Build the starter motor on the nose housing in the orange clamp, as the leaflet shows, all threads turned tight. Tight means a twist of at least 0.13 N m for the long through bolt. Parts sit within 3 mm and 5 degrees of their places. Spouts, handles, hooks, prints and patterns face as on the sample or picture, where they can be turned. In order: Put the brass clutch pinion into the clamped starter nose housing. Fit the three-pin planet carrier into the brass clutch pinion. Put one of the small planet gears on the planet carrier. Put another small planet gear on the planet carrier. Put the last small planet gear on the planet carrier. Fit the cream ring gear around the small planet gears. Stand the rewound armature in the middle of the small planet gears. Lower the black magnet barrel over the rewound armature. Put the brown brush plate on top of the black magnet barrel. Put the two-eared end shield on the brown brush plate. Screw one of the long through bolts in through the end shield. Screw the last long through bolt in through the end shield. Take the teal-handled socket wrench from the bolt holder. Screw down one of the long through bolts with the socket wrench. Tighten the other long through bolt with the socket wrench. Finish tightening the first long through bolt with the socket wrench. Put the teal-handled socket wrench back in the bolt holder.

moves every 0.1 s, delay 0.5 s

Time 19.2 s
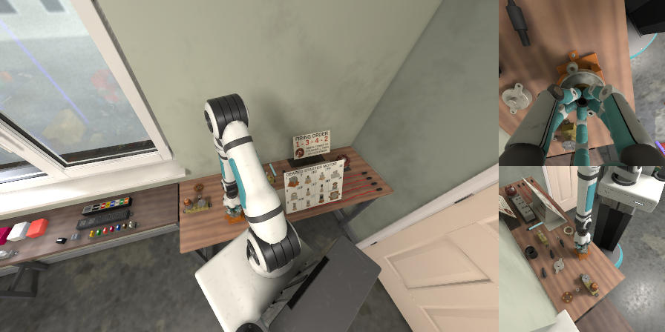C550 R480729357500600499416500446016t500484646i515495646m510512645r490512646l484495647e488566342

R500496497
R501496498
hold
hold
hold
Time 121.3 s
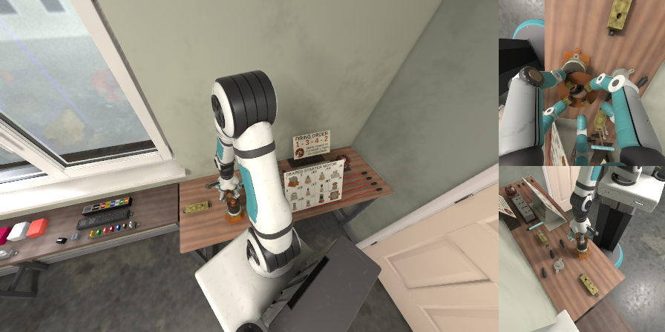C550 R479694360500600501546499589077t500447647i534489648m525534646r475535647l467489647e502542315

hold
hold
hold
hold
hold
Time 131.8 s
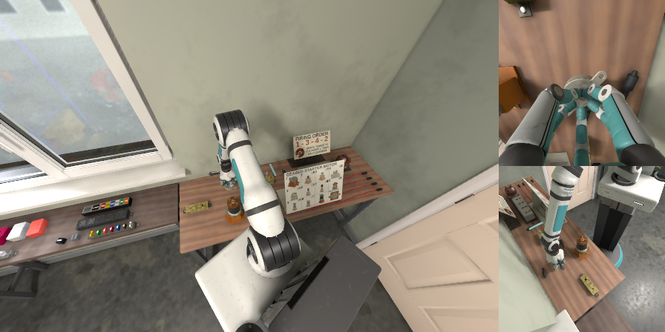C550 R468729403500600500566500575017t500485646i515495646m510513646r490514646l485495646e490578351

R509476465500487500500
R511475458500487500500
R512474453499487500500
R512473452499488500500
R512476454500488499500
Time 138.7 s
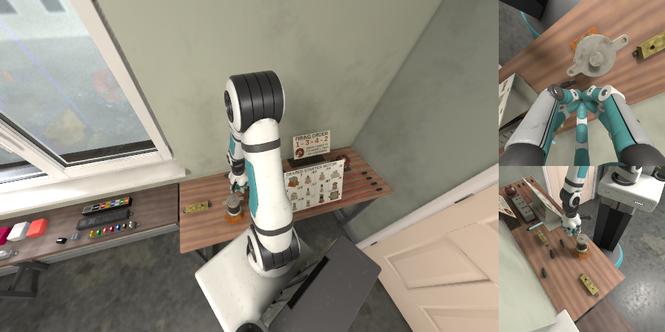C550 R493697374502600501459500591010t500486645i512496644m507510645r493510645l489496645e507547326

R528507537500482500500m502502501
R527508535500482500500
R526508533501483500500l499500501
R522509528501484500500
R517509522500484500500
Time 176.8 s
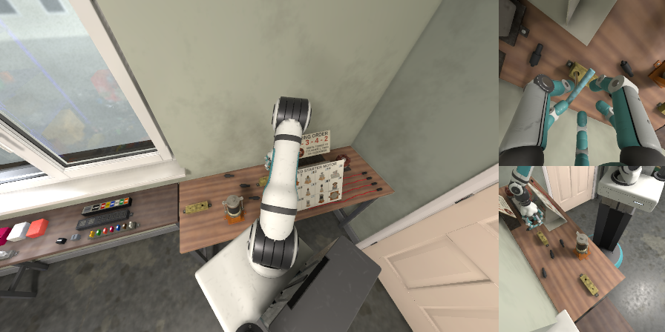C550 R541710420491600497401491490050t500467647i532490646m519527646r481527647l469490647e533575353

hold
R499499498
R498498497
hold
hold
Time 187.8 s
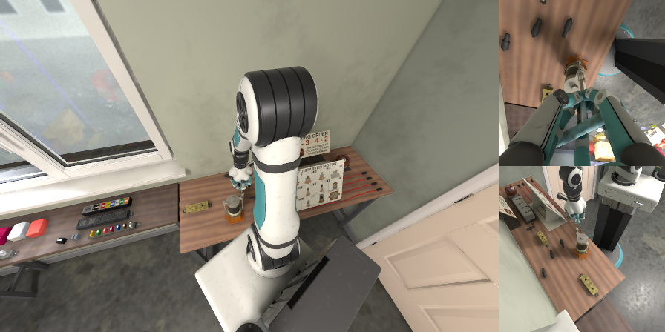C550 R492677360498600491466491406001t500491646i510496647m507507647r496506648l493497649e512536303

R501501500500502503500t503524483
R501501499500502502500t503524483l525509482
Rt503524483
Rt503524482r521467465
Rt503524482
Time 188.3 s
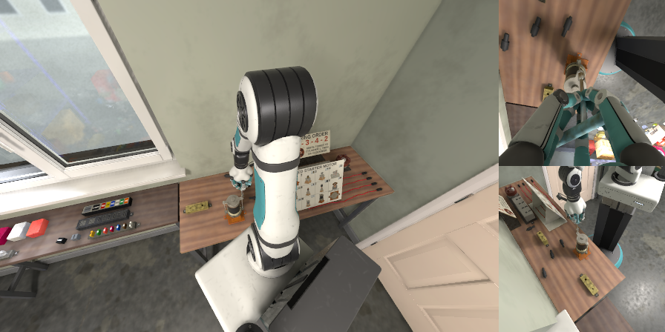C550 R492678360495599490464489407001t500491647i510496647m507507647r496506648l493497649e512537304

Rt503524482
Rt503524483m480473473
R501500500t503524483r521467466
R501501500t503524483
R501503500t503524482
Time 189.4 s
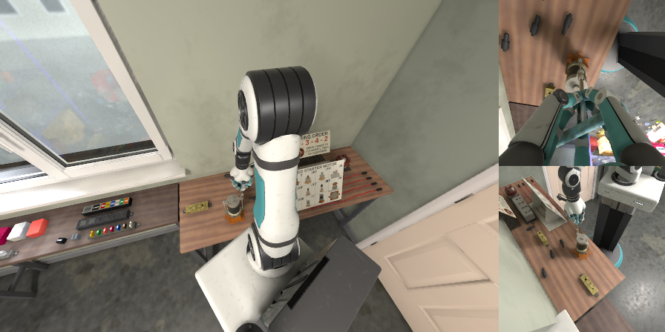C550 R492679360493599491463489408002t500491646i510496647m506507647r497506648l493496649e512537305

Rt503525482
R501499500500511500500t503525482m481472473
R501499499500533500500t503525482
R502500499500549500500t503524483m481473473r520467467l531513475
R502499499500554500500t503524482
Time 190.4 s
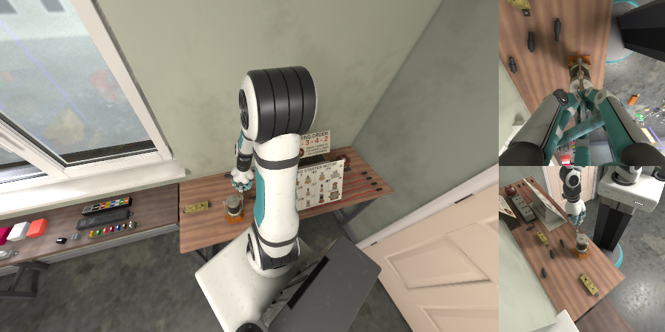C550 R492681360489599495422488438002t500491646i510495647m507507647r497506648l493496649e513537304

R501499499500542500500t504524482l530510475
R501499499500540500500t504524482
R500499499500539500500t504524482l531509475
R500499499500538500500t504524483r519467468
R500499499500538500500t504524483
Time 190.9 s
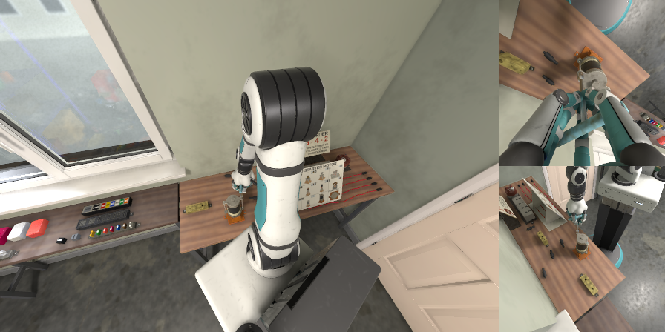C550 R492681360489599505403488521001t500491646i511496648m507507647r496506648l493497649e514535299

R501499499500538501500t504524483r520468468l531509476
R501499499500538501500t504524483
R500499499500539500500t504524483l531509476
R500499500500540500500t504524483m480473474
R500499500500540500500t504524483
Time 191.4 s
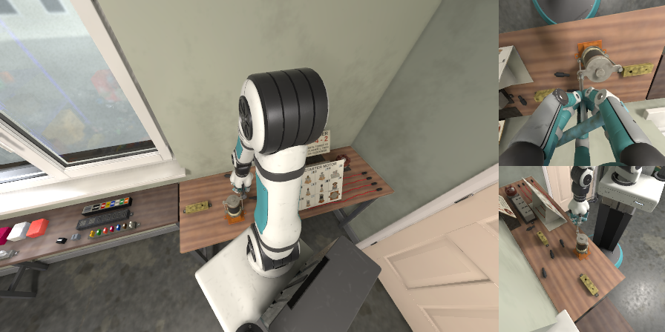C550 R492681360496599511441488580001t500491646i510496648m507507647r496506648l493496649e513535297

R500499500500542501500t504524483
R500500499500545501500t504524483l531508476
R500500500500548500500t504524483r519468469l531509476
R500499500500550500500t504524483
R500499500500553500500t504524483l531508476
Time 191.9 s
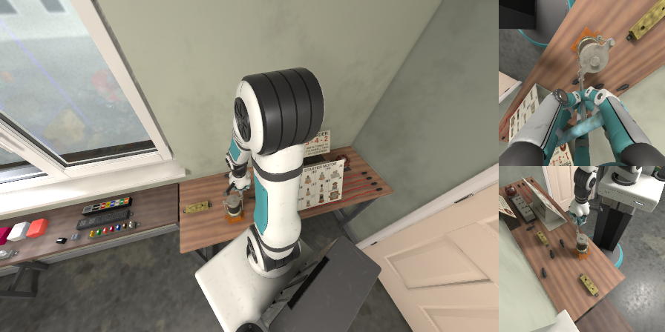C550 R492681360504599512508488599002t500491646i510496647m507507647r496506648l493496649e511535298

R500499500500555501500t504524483
R500499501500556501500t504524483
R501499501500557500500t504524483
R501499501500557500500t504525483r519469469
R501500501500557500500t504525483
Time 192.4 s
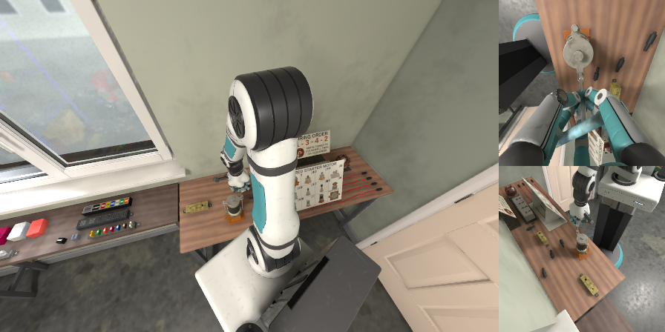C550 R492681360512599504581488558001t500491646i510496648m506507647r496506648l493496649e509537302

R501499500500557500500t504525482m481473473r520468468l529514476
R501499500500556500500t504525482
R501496500500542500500t504525482l529512476
R501491500500519500500t504525482r519468468l530512476
R501490500500492502500t504524482l529510477
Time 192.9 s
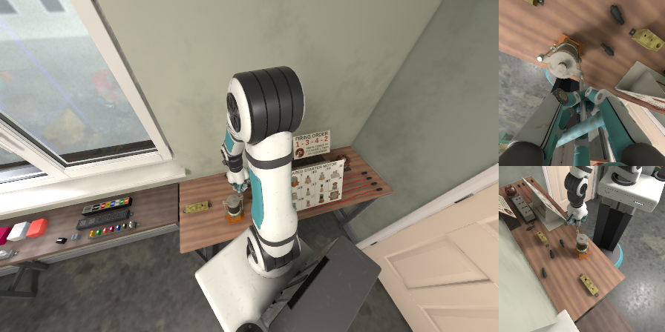C550 R492681360509599492591488460001t500490647i510496647m506507647r496506648l493495649e509538307

R501494500500468505500t504524482
R501498499500454506500t504524482
R501499499500450506500t504524482
R501499500500450507500t504524483l530510477
R501499500500450507500t504524483
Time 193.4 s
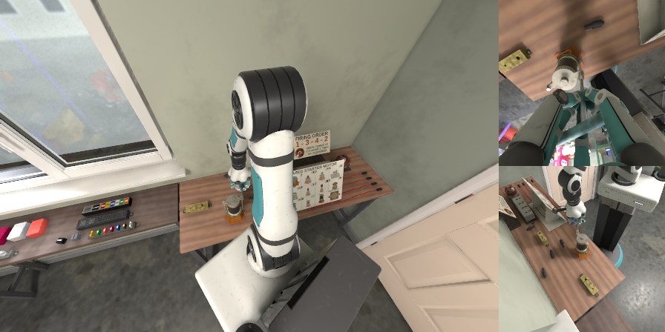C550 R492679360502599488545488412001t500491647i510496648m507507647r496506648l493496649e510538306

R502499500500450507500t504524483r520469469l530509477
R501499499500449507500t504524483l530508477
R501500499500450507500t504524483
R501500500501450507500t504524483
R501499500501450507500t504524483
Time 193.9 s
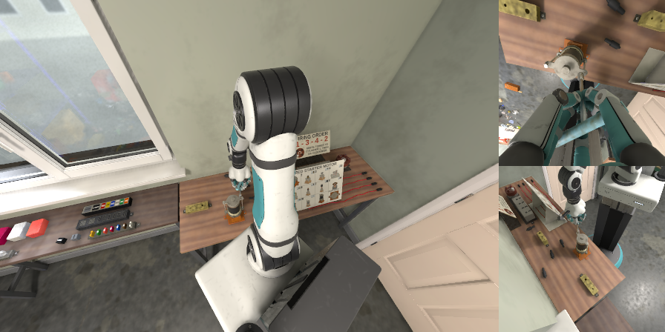C550 R492678360501599488597497475001t500491646i510496648m507507647r496506648l493496649e511537305

R501499500501450506500t504524483i476510482l531507477
R501499499501450506500t504524483
R501499499502449506500t504524483r520469469
R501499500502449507500t504524483m480474474l531507476
R501499500501450507500t505524483i476509483m481473474r520469468l529513477
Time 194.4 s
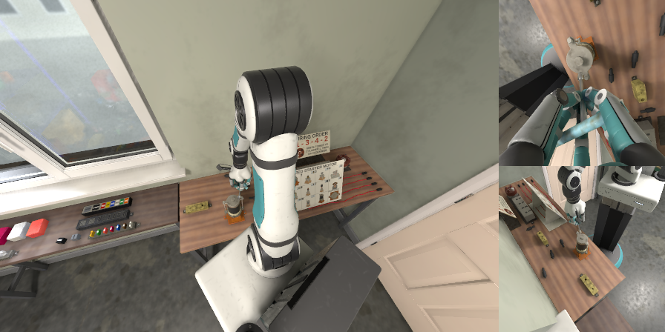C550 R492678360499599489578508563001t500491646i510496648m507507647r496506648l493496649e511537305

R501499500502450506500t505524483
R501499500502450506500t505524483l529512477
R501499499502450506500t505524483l529511477
R501499499503450506500t505524483
R501499499503450506500t505524483l529510477
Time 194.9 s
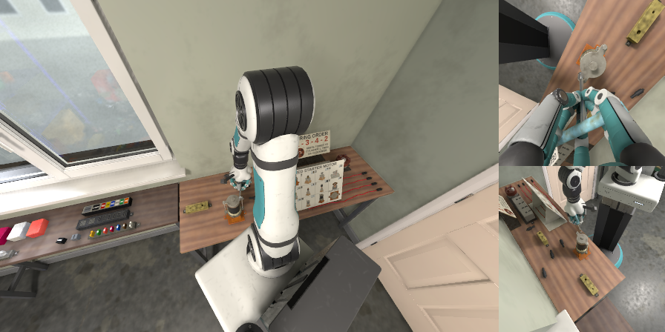C550 R492678360497599489495510599001t500491646i510496647m506507647r496505648l493496649e512537305

R501499500503450506500t505524483
R501499500503450506500t505524483l530510477
R501500500503449506500t505524483
R501500500504449506500t505524483l530509477
R501499500504450506500t505524483r520469469l530508477
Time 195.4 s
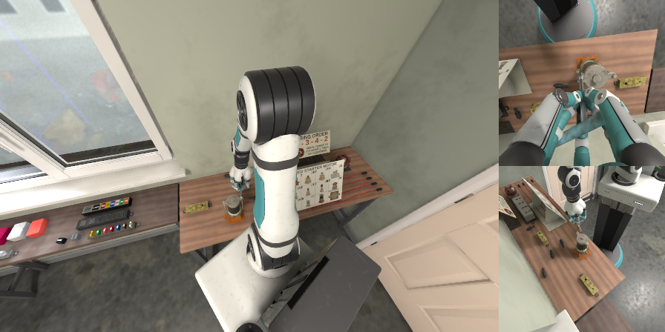C550 R492678360495599490417502556001t500491646i510496647m507507647r496506648l493496649e512537304

R501498500504450506500t505524483
R501499499504450505500t505524483r520469469
R501499499504451505500t505524483
R501499499503466504500t504524483i475510482m480474474l530507477
R501499500t504524483
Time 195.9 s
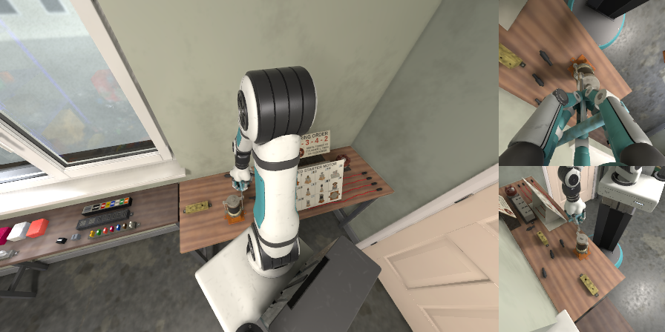C550 R492678360493599490406490467001t500491646i510496647m507507647r496506648l493496649e512537304

Rt504524483
R501499500500500500500t504524483i476509482
Rt504524483i475509482r521470469
Rt504524483l531506476
R501501499t504524483
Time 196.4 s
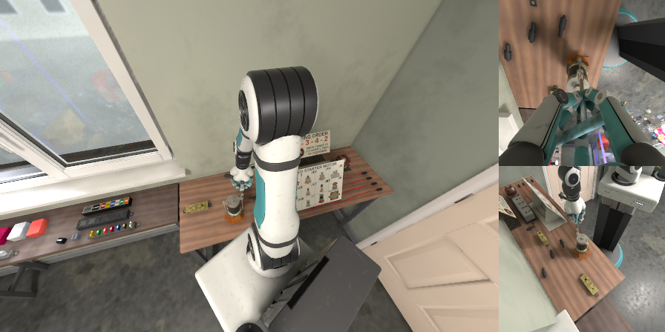C550 R492678360492599491456488411001t500490646i510496647m506507647r496506648l493496649e513537304

R501502499500499500500t504524483r521470470
R500505499t504524483i476509483l531506477
R500507499500501500500t504524483i476510482
R501505499500520500500t504524483i475510482
R502501500500543500500t504524483l531505477
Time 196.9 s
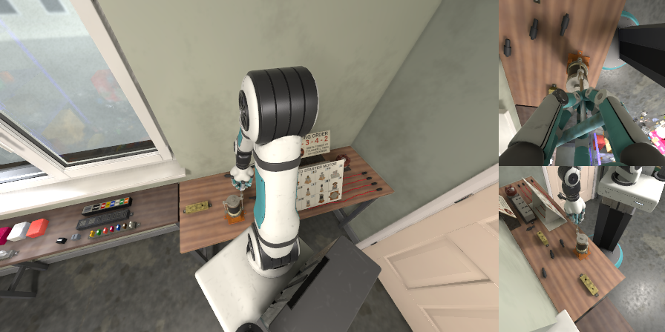C550 R492678360492599491456488411001t500491646i510496647m506507647r496506648l493496649e513537304

R502499499500554500500t504524483r521471470
R502499499501555500500t504524483l532505476
R501499499500552500500t505524483i476509482m481473473r521470468l528513477
R501499499500548500500t505524483
R501499499500545500500t505524483
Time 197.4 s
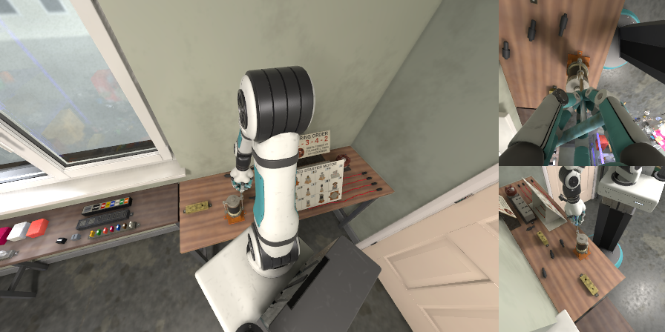C550 R492681360491599492440488421001t500490646i510496647m506507647r496506648l493496649e513537305

R501499499500543500500t505524483l529511477
R501499499500541500500t505524483i476509483
R501499499500540500500t505524483l529510478
R500499499500539500500t505524484l529509478
R500499499500538500500t505524484
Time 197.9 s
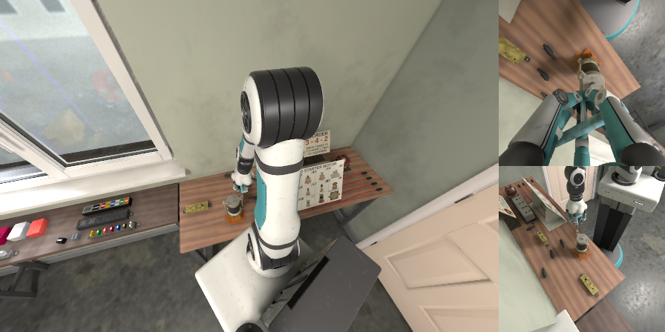C550 R492681360489599504401489503002t500491646i510496647m507507647r496506648l493496649e514536300

R500499499500538501500t505524483r521470469
R501499499500539501500t505524483
R501499499500539500500t505524483i475509482l530508478
R500499500500538500500t505524483
R500499500500539501500t505524483i476509483
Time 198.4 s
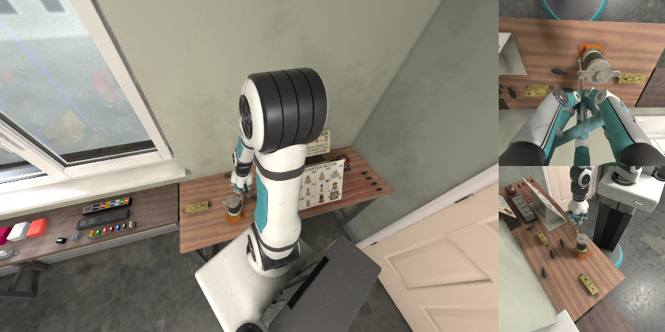C550 R492681360495599511429489570001t500491647i511496648m507507647r496506648l493496649e513535298

R500499499500540501500t505524483l530508477
R500499499500541500500t505524483i475510482m480473474
R500499500500544500500t505524483l530507477
R500499500500548501500t504524483
R500499500500550501500t504524483l530507477
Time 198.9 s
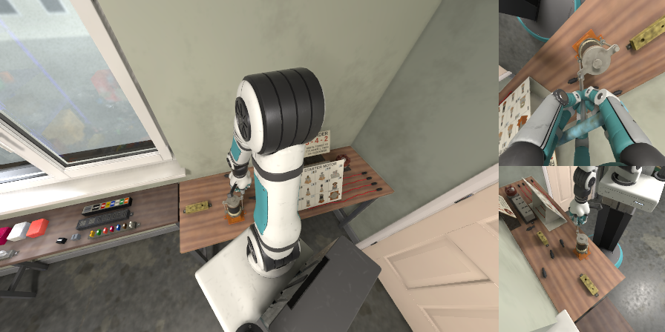C550 R492681360503599512491488599001t500490647i510495648m507507647r496506648l493496649e512535298

R500499500500553500500t504524483
R500499501500557500500t504524483r521471470l530506477
R500499501500559500500t504524483
R501499500500560501500t504524483l531505477
R501499500500561501500t504524483
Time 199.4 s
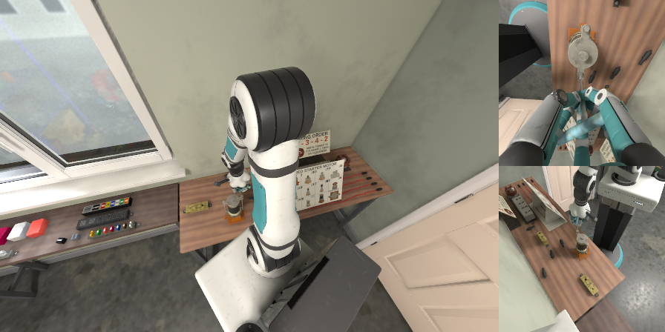C550 R492681360510599506566488574001t500490647i510496648m507507647r496506648l493496649e510536301

R501499501500561500500t504524483
R501499501500561500500t504524483l531504477
R501499500500558500500t505524482i475509482m481473473r521469468l528512477
R501495500500538500500t505524482r521470468
R501490500500512500500t505524482
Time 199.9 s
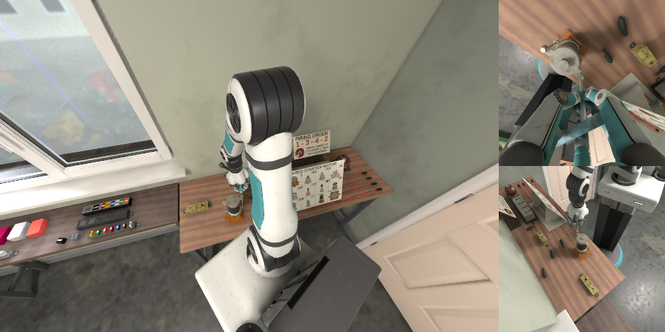C550 R492681360510599494597489479001t500490647i511496648m507507647r496506648l493496649e509538306

R501490500500484502500t505524483i476509483l528511478
R501495499500462505500t505524483l528509478
R501499499500452507500t505524483l529509478
R501500500500450507500t505524483i475509482
R501499500500450507500t505524483i476509483r521470469
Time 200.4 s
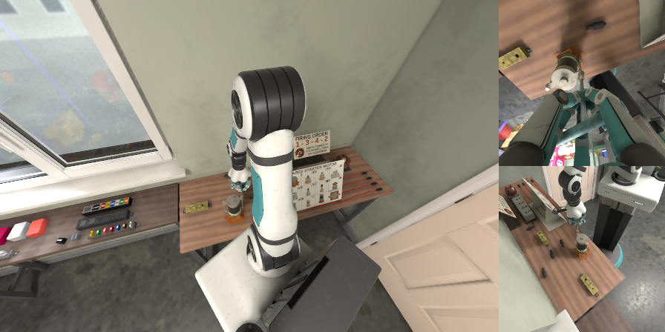C550 R492680360502599488544488411001t500491646i511496648m507507647r497506648l493496649e510538307

R501499499500450507500t505524483l529508478
R501499499500450507500t505524483
R501499500501450506500t505524483i475509482
R501499500501450506500t505524483m480473473l530507478
R501499499501450507500t505524483
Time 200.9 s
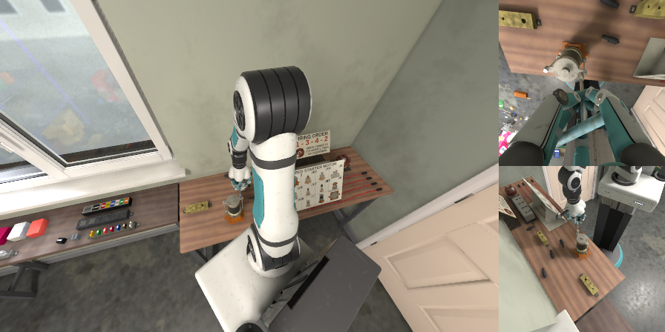C550 R492678360501599488593495463001t500491646i511496648m507507647r496506648l493496649e511537306

R501499499501450507500t505524483i476509483r520470469
R501499500501450506500t505524483i475510482l530506477
R501500500501449506500t505524483
R501500500501449506500t505524483
R502499499502450506500t505524483i476509482
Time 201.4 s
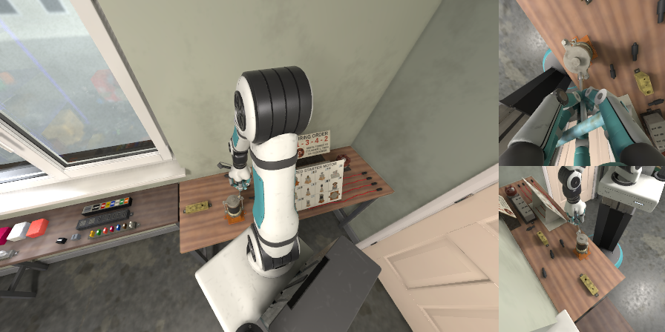C550 R492678360499599489585506552001t500491646i511496648m507507647r496506648l493496649e511537305

R502499499502450507500t505524483
R501499500502450507500t505524483i475510481l531505477
R501499500502450506500t504524484i475509482r520469469l532512474
R501499500503450506500t505524483r521470468l528512478
R501499500503450506500t505524483
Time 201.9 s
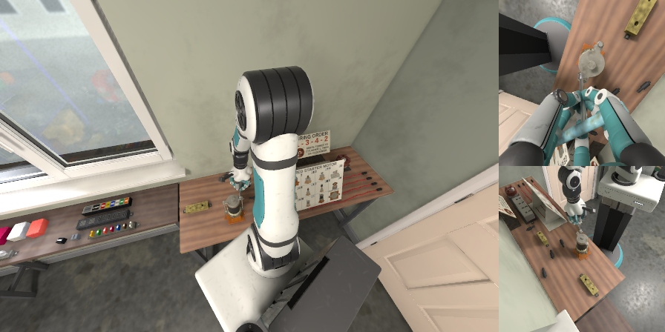C550 R492678360498599489509511599001t500491647i511496648m507507647r496506648l493496649e512537305

R501499500503450506500t505524483i476509483l528511478
R500499500503449506500t505524483l528510478
R500499499503449505500t505524483r521470469l529510478
R501499499504450505500t505524483i475509482l529509478
R501499500504450506500t505524483i476509483
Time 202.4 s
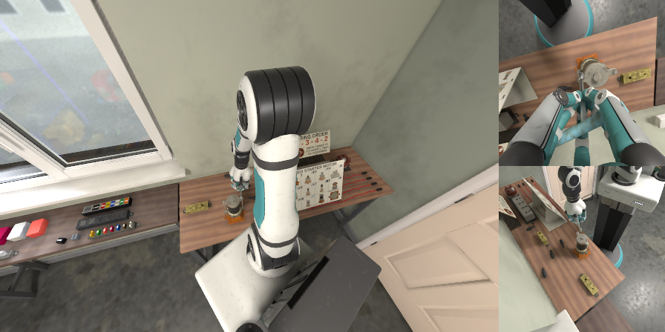C550 R492678360495599490426503567001t500490647i511496648m507507647r497506648l493496649e512537304

R501499500504450506500t505524483
R501499500504450506500t505524483
R501499499504450505500t505524483l529508478
R501500499504455505500t505524483
R501500499502472503500t505524483i475510482
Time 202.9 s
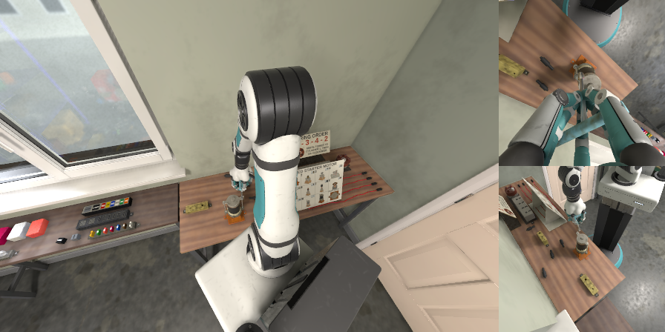C550 R492678360494599491402492480001t500490647i511496648m507507647r497506648l493496649e512537304

Rt505524483l530507477
Rt505524483
Rt505524483i476509483
Rt505524483l530506477
R501500500501500500500t505524483
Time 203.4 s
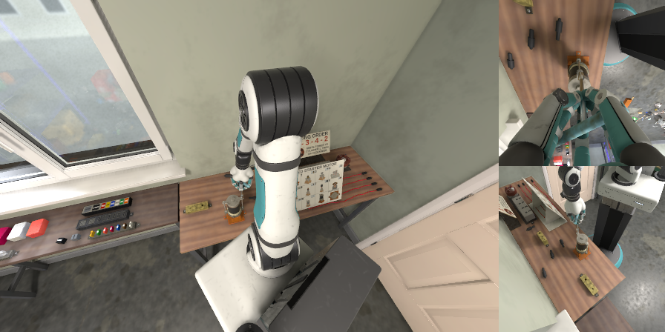C550 R492678360492599491452488413001t500490647i511496648m507507647r496506648l493496649e513537304

R500502500501499500500t505524483i475510482
R500505499t505524483r520471470
R501507499500505500500t505524483i476509483
R501505500500527500500t505524483i475510482l530506477
R501501500500548500500t505524483l531505477
R502499499500556500500t505524483
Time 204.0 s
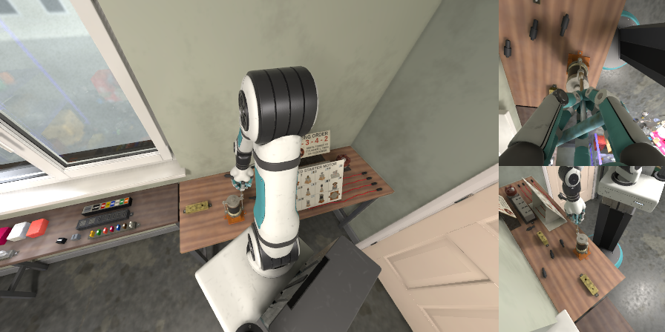C550 R492679360492599491456489411001t500490647i511496648m507507647r496505648l494496649e512537304

R502499499500554500500t505524483l531505477
R501499499500550500500t504524483
R501499499500547500500t505524483i475509482m481473473r521470469l528513478
R501499499500545501500t505524483l528512478
R501499500500543501500t505524483
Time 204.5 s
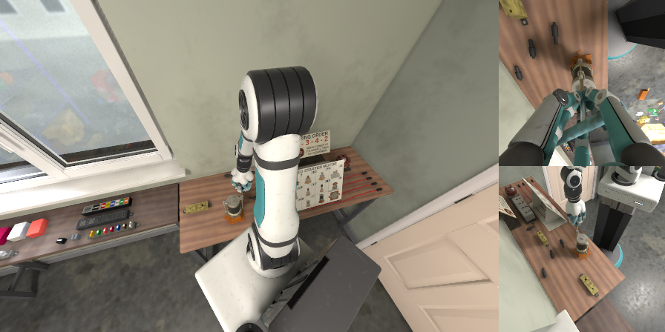C550 R492681360489599497415489449001t500490647i511496648m506507647r497506648l493496649e513537304

R501499500500541500500t505524483i476509483l529510478
R501499499500540500500t505524483
R501499499500539500500t505524483l529509478
R501499499500539500500t505524483i475510482
R500499499500538500500t505524483i476509483m480473473l529508478
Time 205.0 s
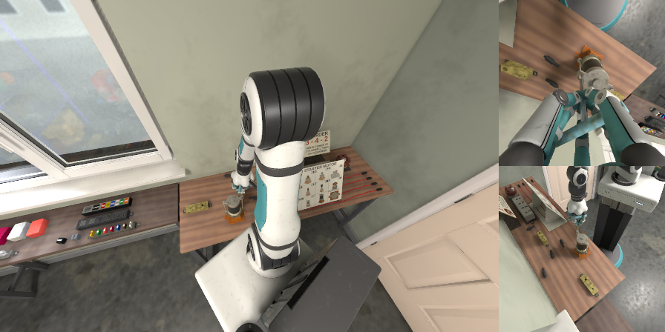C550 R492681361490599507406488532001t500490647i511495648m507507647r496506648l493497649e513536300

R500499499500539501500t505524483
R501499499500539501500t505524483
R501499500500539500500t505524483i475510482
R500499500500541500500t505524483l530507477
R500499499500543501500t505524483
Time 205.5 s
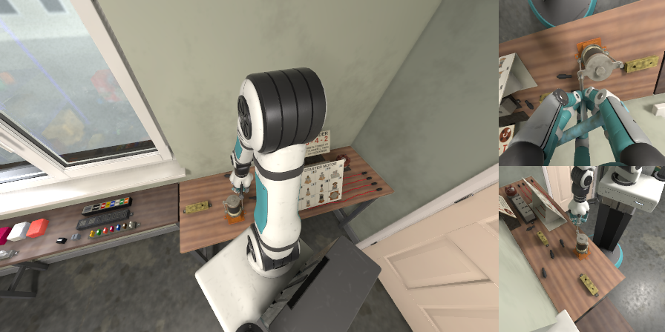C550 R492681360497599512450489586001t500490647i511495648m507507647r497506648l493496649e513535298

R500499499500544501500t505524483i476509483
R500499500500545500500t505524483l530506477
R500499500500547500500t505524483i475510482r520470470
R500499500500551501500t505524483
R500499500500555501500t505524483
